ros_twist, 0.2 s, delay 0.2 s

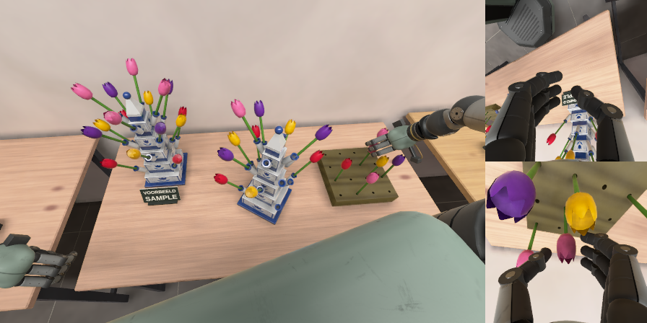R 438 -688 188, 41 5 -91, -11 99 1, 44, tips 0 -32 145, 23 30 146, 0 30 147, -23 30 147. L 349 363 275, 10 -25 -96, 71 70 -10, 14, tips 0 16 145, 23 -15 146, 0 -15 147, -23 -15 147. Base. Head -19 55. Camera 121 -25 832, 54 -18 -82, -32 -95 0

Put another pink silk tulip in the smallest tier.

right_twist: {linear: {x: 0.000, y: 0.000, z: 0.000}, angular: {x: 0.00, y: 0.00, z: 0.00}}
right_gripper: {position: 0.045}
right_thumb: {thumb_x: 0.000, thumb_y: 0.000, thumb_z: 0.000}
right_index: {index_x: 0.000, index_y: 0.000, index_z: 0.000}
right_middle: {middle_x: 0.000, middle_y: 0.000, middle_z: 0.000}
right_ring: {ring_x: 0.000, ring_y: 0.000, ring_z: 0.000}
left_twist: {linear: {x: 0.000, y: 0.000, z: 0.000}, angular: {x: 0.00, y: 0.00, z: 0.00}}
left_gripper: {position: 0.014}
left_thumb: {thumb_x: 0.000, thumb_y: 0.000, thumb_z: 0.000}
left_index: {index_x: 0.000, index_y: 0.000, index_z: 0.000}
left_middle: {middle_x: 0.000, middle_y: 0.000, middle_z: 0.000}
left_ring: {ring_x: 0.000, ring_y: 0.000, ring_z: 0.000}
cmd_vel: {linear: {x: 0.000, y: 0.000}, angular: {z: 0.00}}
head: {pan: 0.00, tilt: 0.00}
